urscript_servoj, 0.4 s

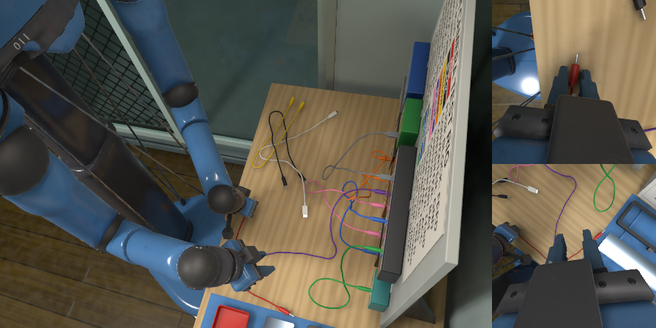R joints 9 -8 130 24 -104 -45, 427 -184 244, 34 34 -88, 72 -70 0, 28. L joints -53 -2 86 -14 -97 132, 295 25 17, 6 33 -94, 98 -19 -1, 21. Torso joints 801. Base. Camera 599 -380 1156, -27 41 -87, 95 28 -16
servoj([0.1636, -0.1358, 2.2727, 0.4171, -1.8087, -0.7937]) # right
rq_move(180) # right
servoj([-0.9220, -0.0400, 1.4928, -0.2530, -1.6902, 2.3032]) # left
rq_move(197) # left
set_torso([0.801])
set_base([0.000, 0.000, 0.0000])

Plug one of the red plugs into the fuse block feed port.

servoj([-0.9219, -0.0404, 1.4940, -0.2531, -1.6913, 2.3027]) # left
rq_move(254) # left
set_base([0.000, 0.000, 0.0002])
